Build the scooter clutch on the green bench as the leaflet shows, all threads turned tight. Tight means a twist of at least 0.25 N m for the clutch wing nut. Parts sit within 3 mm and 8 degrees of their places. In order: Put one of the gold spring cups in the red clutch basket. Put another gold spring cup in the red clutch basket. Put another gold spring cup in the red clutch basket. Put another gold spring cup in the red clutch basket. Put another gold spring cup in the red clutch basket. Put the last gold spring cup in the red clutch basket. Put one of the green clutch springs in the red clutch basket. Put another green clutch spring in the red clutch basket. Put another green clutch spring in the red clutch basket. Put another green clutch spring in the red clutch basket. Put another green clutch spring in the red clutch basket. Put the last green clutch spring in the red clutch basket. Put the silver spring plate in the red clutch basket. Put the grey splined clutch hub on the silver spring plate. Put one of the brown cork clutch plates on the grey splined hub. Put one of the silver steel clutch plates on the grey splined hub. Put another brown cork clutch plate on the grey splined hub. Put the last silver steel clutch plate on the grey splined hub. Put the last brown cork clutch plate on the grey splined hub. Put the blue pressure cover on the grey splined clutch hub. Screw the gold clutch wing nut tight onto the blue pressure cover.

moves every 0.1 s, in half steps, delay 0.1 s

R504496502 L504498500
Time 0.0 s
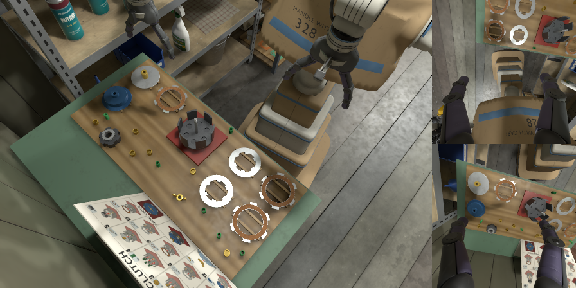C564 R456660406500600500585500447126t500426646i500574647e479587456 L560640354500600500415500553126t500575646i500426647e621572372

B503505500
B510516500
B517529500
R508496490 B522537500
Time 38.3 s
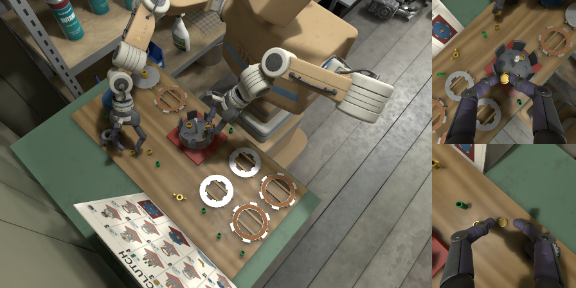C564 R432726356497587450400500506033t500475646i500524647e454659445 L498702368450587497496501600014t500516646i500486647e583632344

L470530568502510500500
L468556538
L478566514
L488564504
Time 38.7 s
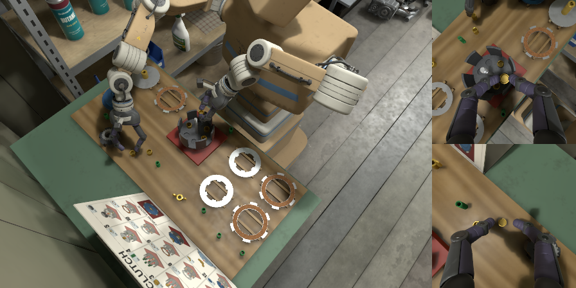C564 R432726356497587450400500506033t500475646i500524647e454659445 L492710381451587501501500600014t500516646i500486647e571633350

L498556500
L500546500e478522494
L500526500
L502508500
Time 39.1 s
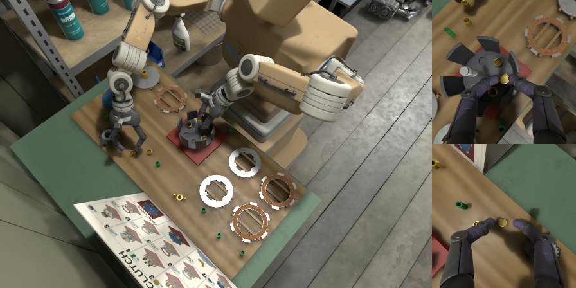C564 R432726356497587450400500506033t500475646i500524647e454658445 L491721381450587501501500600014t500516646i500486647e565639349

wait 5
L502498500
R504498502
L502498500
hold
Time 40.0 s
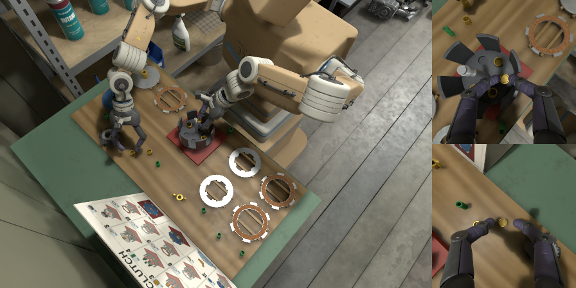C564 R432726356497587450400500506033t500475646i500524647e454659445 L491722381450587501501500600014t500516646i500486647e564639348

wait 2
R502496502 L502502500
L500504500
L500508502
L502508502
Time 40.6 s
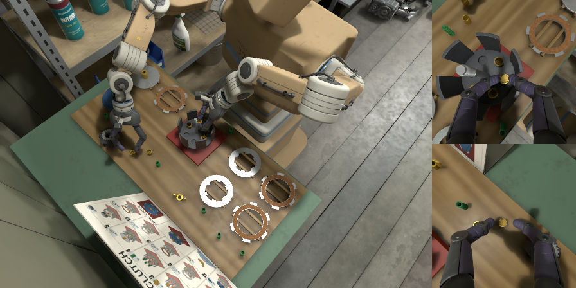C564 R432726356497587450400500506033t500475646i500524647e454658445 L490723380450587501501500600014t500516646i500486647e564640348

hold
hold
L502498502
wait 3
R504514502t500502499i500497499 Lt500496499i500507498
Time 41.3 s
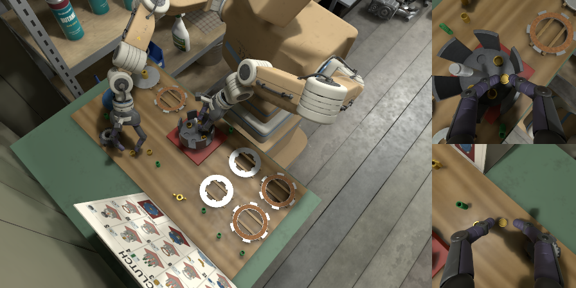C564 R432726356497587450400500506033t500475646i500524647e454658445 L491724380450587501501500600014t500516646i500486647e563640348

R506530502t500505499i500492498 Lt500499500i500501500
R506536502t500502500i500497500 Lt500502500i500498500
R504530502t500504499i500494498 L502494500t500503500i500497500
R502518502t500503501i500497501 L504476502
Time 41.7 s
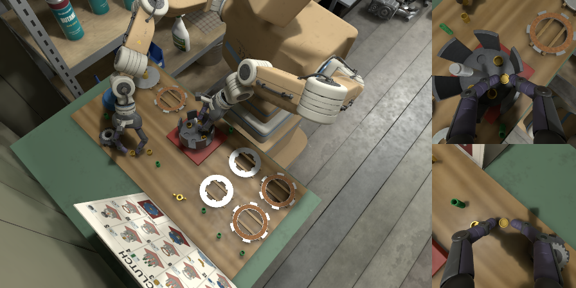C564 R433731356497587450400500506024t500478645i500519646e453661445 L491724380450587501502500600016t500517646i500484647e563640348

L504454502
Rt500503501i500498501 L506436502i500498500
Rt500505500i500496500 L510426502
Rt500505500i500496500 L516418500
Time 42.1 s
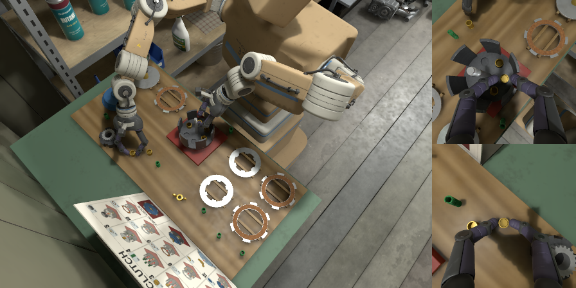C564 R433734356497587450400500506018t500482646i500517646e452662445 L491716381450587501502500600021t500520646i500482647e567637349

Rt500501499i500499499 L516414496500502500500t500505500i500494500
Rt500504498i500493497 L500426468500506502500
R504494502t500507497i500488495 L478450440500510506500
R506474502i500489496 L460482420500512508500t500502500e508520472
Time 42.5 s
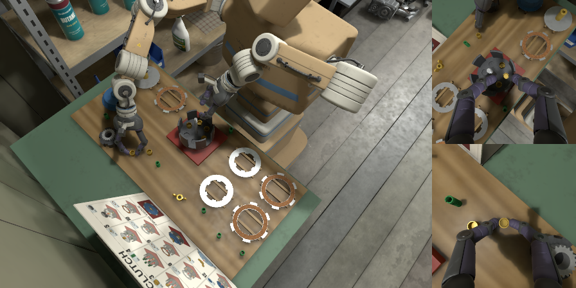C564 R433734356497587450400500506016t500483646i500516646e452662445 L493700378449586502504500600029t500523646i500478647e576631349

R510446504 L450504414500512508500
R520420508500498500500t500507497 L448516414500512508500
R532404514500494500500 L450524412500512510500
R552412520500486500500 L454532416500512510500
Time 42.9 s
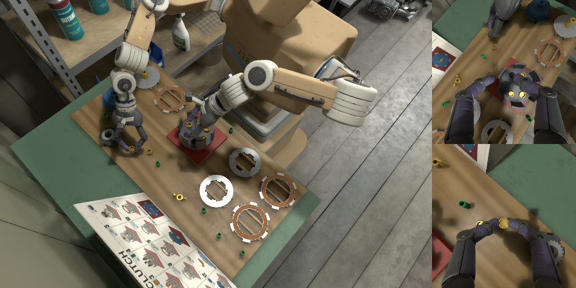C564 R435724356497587450400500505014t500484646i500514646e454657446 L482699360446584507513499599033t500525646i500476647e576637343

R568424528500476500500 L458540420500512510500
R582444534500470500500 L468540438500510508500
R590458536500466500500 L480532456500508506500
R594466538502464498500 L490516478500504504500
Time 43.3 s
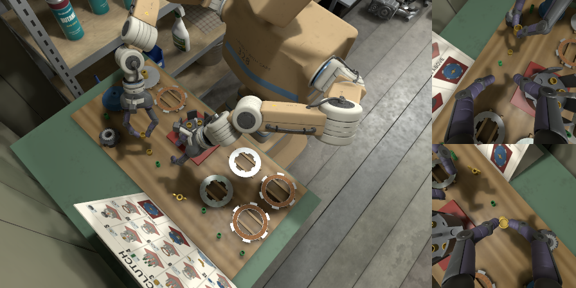C564 R449708361504586450400499490014t500484645i500515646e456645454 L474707343442580513522500598033t500525646i500476647e572646337

R594470538502464498500
R594482536500466498500 L500498502
R588500530500470500500
R564530516502480500500
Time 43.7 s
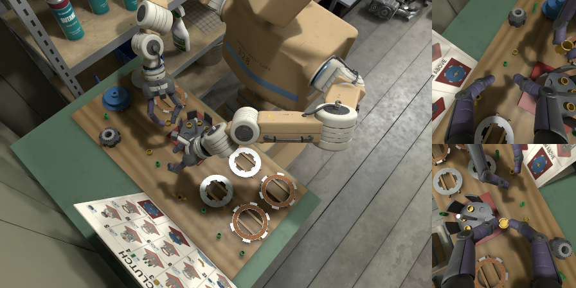C564 R469702369517586452406499466014t500484645i500515646e456640460 L472710340441579514523500597033t500525646i500476647e571649336

R542556504502490498500
R522566500500496498500
R510562500
R504552500
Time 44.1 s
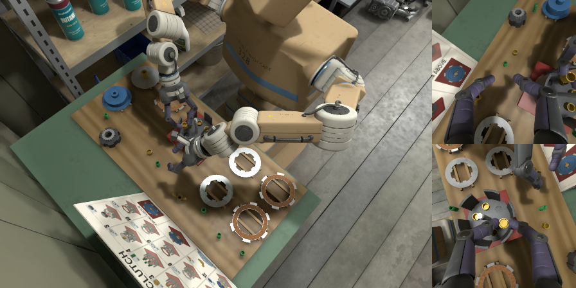C564 R478712371521587455410500457014t500484645i500515646e454643458 L472710340441579514523500597033t500525646i500476647e571649336

R502542500
R502526500
L502498502
R502500502
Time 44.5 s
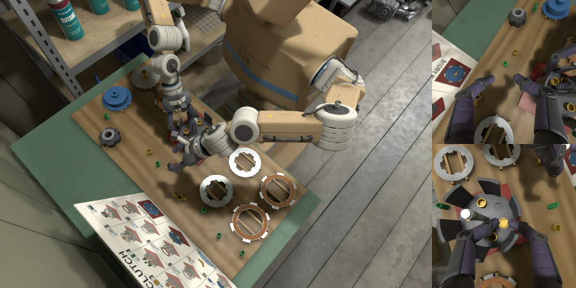C564 R479722370521587455410500457014t500484645i500515646e452648456 L472710340441579514523500597033t500525646i500476647e571649336

hold
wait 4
R500500502
R498502502
R498506502
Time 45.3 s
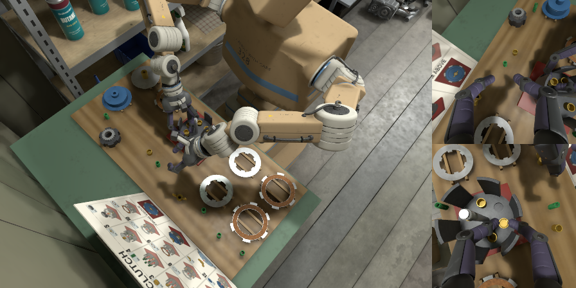C564 R479722370521587455410500457014t500484645i500515646e452648456 L472710340441579514523500597033t500525646i500476647e571649336

R500508500
R502506502
hold
R502498502
